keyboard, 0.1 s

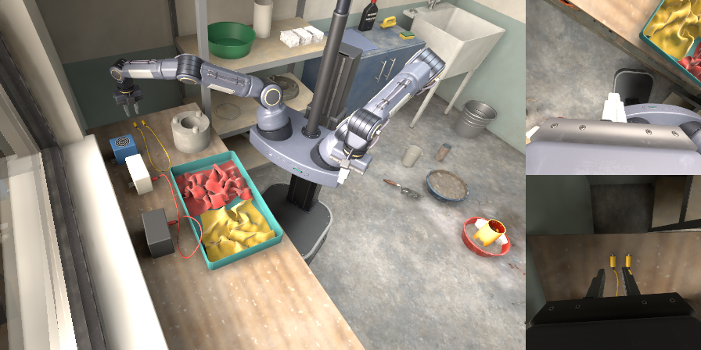R -517 956 1191, -4 100 6, 83 0 55, 30. L 315 754 674, 0 100 0, -82 0 57, 0. Base. Camera 1042, 6 75 66, 100 -8 0

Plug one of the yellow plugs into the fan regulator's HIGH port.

R> f2 e1
